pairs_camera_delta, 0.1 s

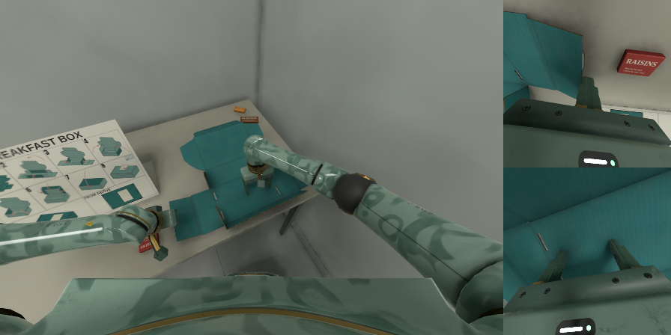R 25 84 671, 5 70 71, -93 29 -21, 80. L -280 181 566, -9 27 96, -96 24 -15, 0. Base. Head 0 54. Camera 610, 0 -58 -81

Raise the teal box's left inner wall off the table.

R: position x=+1 y=+9 z=+8 rotation rx=-1.1 ry=-0.8 rz=+0.7 | L: position x=+10 y=-13 z=-11 rotation rx=+7.0 ry=+0.6 rz=-6.0 | base forward=+0 left=+0 turn_left=+0.0
